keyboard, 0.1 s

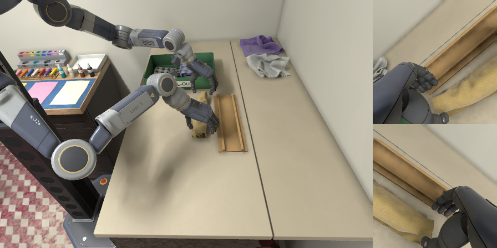R 12 584 589, -1 100 8, 100 1 0, 54, tips 15 12 124, 21 81 126, 4 82 125, -12 82 122, -27 83 109. L 30 583 798, -3 100 -7, -98 -1 19, 54, tips 15 -12 124, 21 -82 126, 4 -82 125, -12 -82 122, -27 -84 109. Base. Camera 641, -5 70 72, 100 7 0

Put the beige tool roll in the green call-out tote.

R> f3 L> f3 x1
